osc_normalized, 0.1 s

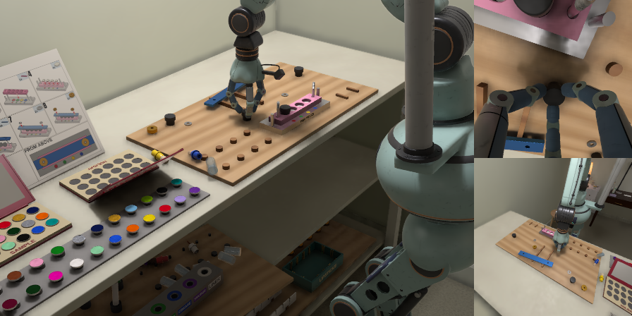R 452 75 42, 0 0 -100, 21 98 0, 24, tips 0 -18 147, 17 11 147, -18 10 146. Base. Camera -527 1275 779, 56 -66 -50, -77 -64 -1

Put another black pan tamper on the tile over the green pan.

[0.000, 0.000, 0.000, 0.000, 0.000, 0.000, 0.88, 0.000, 0.000, 0.000, 0.000, 0.000, 0.000, 0.000, 0.000, 0.000, 0.000, 0.000, 0.000]
